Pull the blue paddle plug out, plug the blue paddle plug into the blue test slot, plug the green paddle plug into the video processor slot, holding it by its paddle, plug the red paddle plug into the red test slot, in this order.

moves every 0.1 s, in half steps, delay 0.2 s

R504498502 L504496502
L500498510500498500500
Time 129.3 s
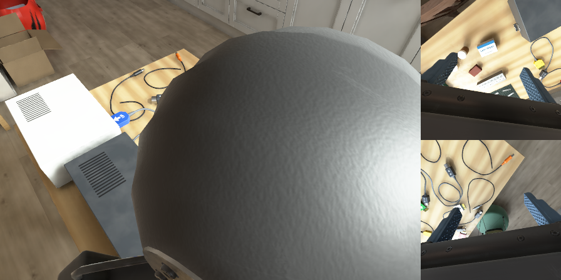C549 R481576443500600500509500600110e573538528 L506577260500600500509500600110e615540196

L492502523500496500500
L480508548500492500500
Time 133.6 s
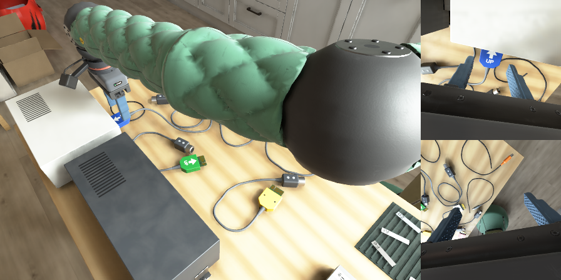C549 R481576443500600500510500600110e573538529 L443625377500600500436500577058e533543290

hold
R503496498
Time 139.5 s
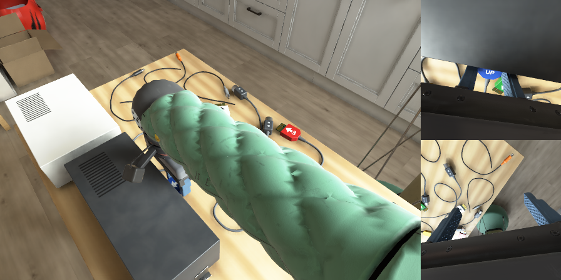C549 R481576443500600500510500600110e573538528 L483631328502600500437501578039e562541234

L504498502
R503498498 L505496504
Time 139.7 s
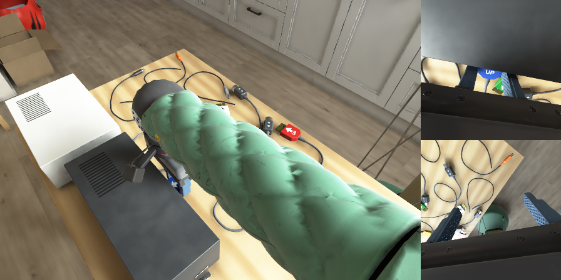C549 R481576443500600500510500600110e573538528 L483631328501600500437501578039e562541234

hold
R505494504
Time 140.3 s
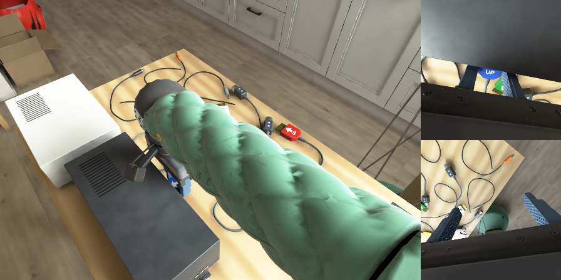C549 R481576443500600500510500600110e573538528 L483631328500600500437500578039e562541234

L504496502
hold
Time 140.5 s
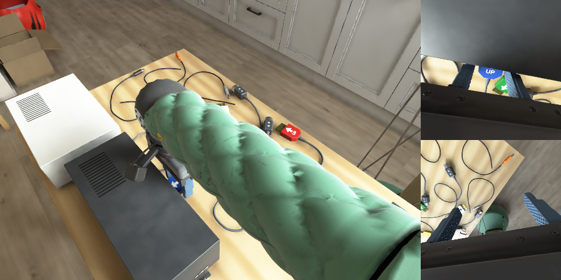C549 R481576443500600500510500600110e573538528 L483631328500600500437500578051e562541234

R501498502
R502498503
hold
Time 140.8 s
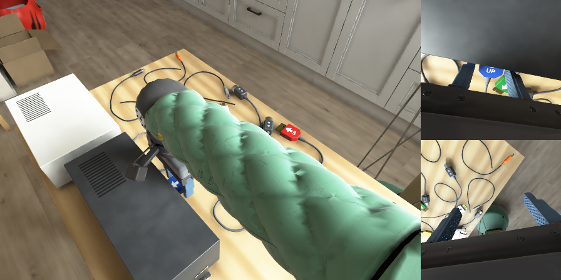C549 R481576443500600500510500600110e573538528 L483631328500600500437500578051e562541234

hold
hold
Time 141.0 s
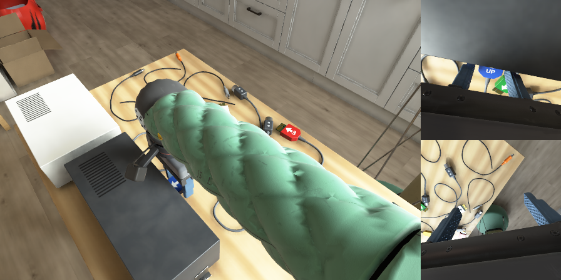C549 R481576443500600500510500600110e573538528 L483631328500600500437500578051e562541234

hold
hold
L502496499
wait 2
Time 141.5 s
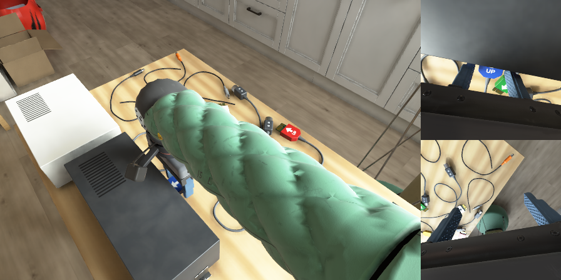C549 R481576443500600500510500600110e573538528 L483631328500600500437500578051e562541234

hold
L509486506
L516474513500504500500e492492510
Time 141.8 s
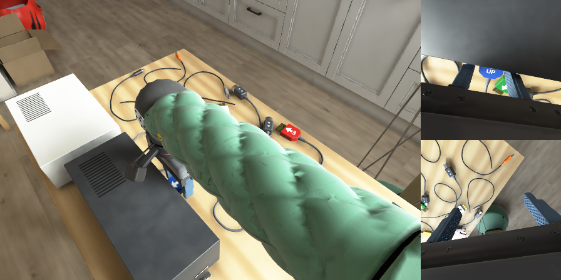C549 R481576443500600500510500600110e573538528 L483631328500600500437500578051e562541234

L519462521500520500500e490486514
L521456527500540500500e489488515
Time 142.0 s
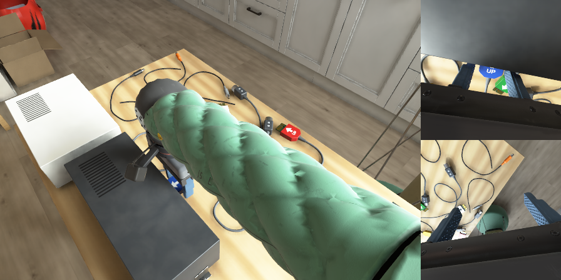C549 R481576443500600500510500600110e573538528 L484630328500600500437500578051e562541234

L514468524500562500500e485498518
L505482518500582500500e482506520
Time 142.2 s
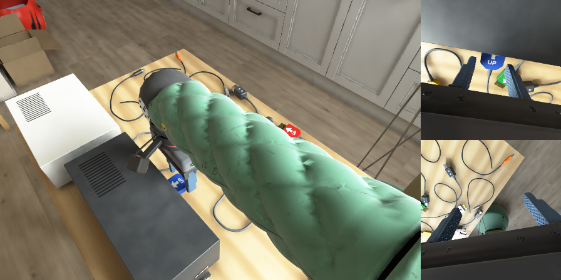C549 R481576443500600500510500600110e573538529 L486625330500600500445500584051e563538234

L499492516500588500500e481510521
L499492516500588500500e481510521
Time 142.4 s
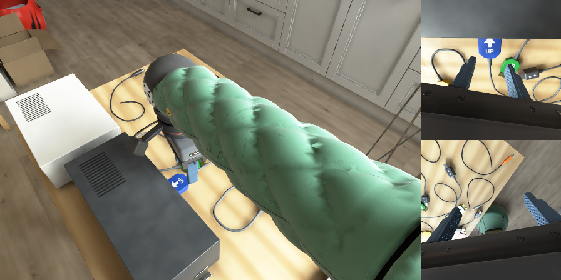C549 R481576443500600500510500600110e573538528 L487623333500600500469500595051e562537235

L499492516500588500500e481510521
L500492514500588500500e482510520
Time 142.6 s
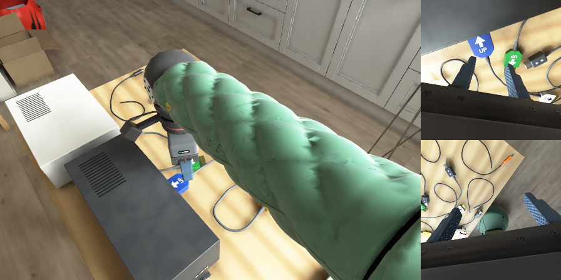C549 R481576443500600500510500600110e573538528 L487622334500600500493500600051e562537235

L500494514500590500500e482510520
L500496514500588500500e481514521
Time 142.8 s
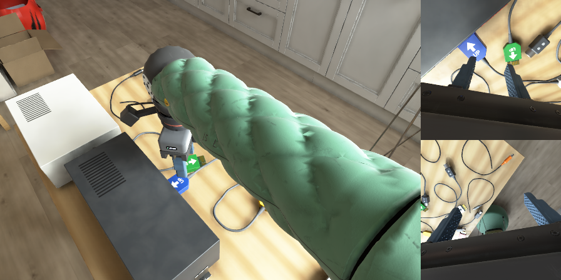C549 R481576443500600500510500600110e573538528 L487622336500600500526500597051e561538236

R503496500 L499496516500588500500e481514521
L499498516500588500500e482512520
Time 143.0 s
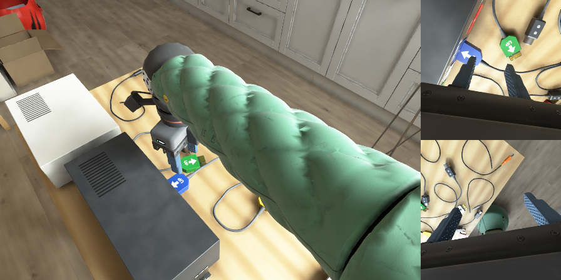C549 R481576443500600500510500600110e573538528 L486621337500600500564500577051e560538238

L499498516500588500500e482514520
L500498514500588500500e482514520
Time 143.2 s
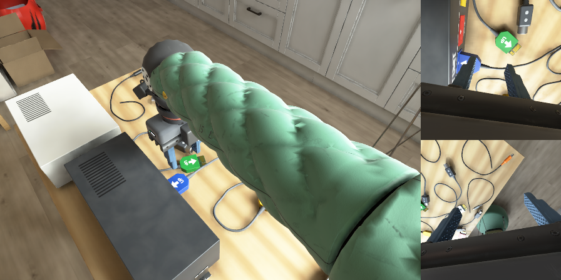C549 R481576443500600500510500600110e573538528 L486621339500600500585500552051e559539239

L500500514500588500500e480512524
L499500516500588500500e480514524
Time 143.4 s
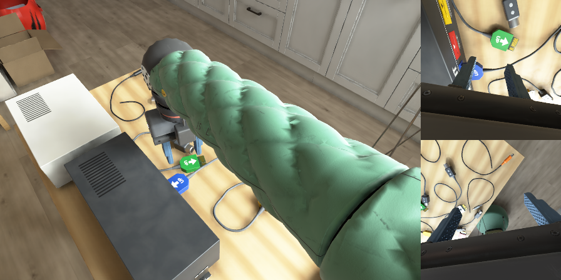C549 R481576443500600500510500600110e573538528 L486621340500600500595500530051e558540239

L499502516500590500500e480516524
L500502514500588500500e484514519
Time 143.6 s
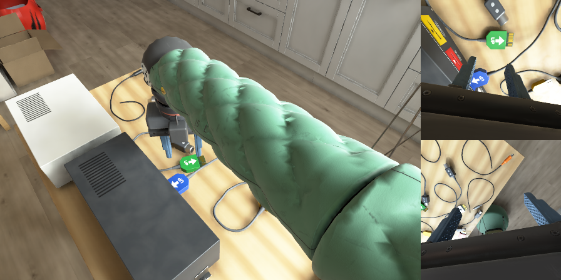C549 R481576443500600500510500600110e573538528 L485622342500600500599500488051e557540241

L500502514500588500500e484516519
L499502516501588502500e482514523
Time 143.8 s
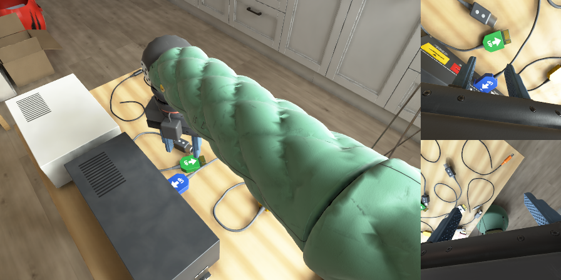C549 R481576443500600500510500600110e573538528 L485622343500600500593499464051e556541241

L499504513501578502500e482516523
L501502512500570500500e485514518
